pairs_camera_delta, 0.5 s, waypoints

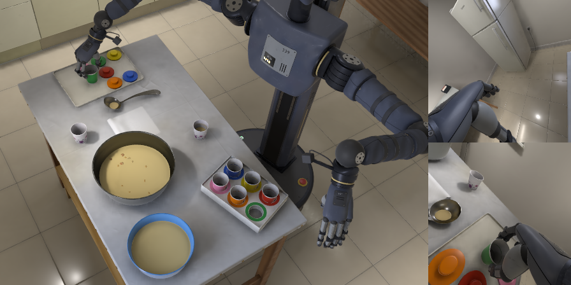R -501 -290 1984, -7 59 80, -68 56 -47, 48, tips 15 15 124, 24 78 125, 6 78 125, -10 41 64, -21 39 59. L 298 222 1338, -8 59 80, 17 -78 60, 96, tips 15 12 123, 21 -106 124, 4 -106 125, -13 -107 122, -28 -104 102. Base. Camera 1522, 8 -59 -80

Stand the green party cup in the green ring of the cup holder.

R: position x=+1 y=-11 z=-15 grip=-16 thumb thumb_x=+1 thumb_y=+5 thumb_z=+0 index index_x=+0 index_y=-3 index_z=+0 middle middle_x=+0 middle_y=-4 middle_z=+0 ring ring_x=+0 ring_y=+0 ring_z=-5 little little_x=+0 little_y=+0 little_z=-4 | L: position x=+0 y=+0 z=+0 | base forward=+0 left=+0 turn_left=+0.0
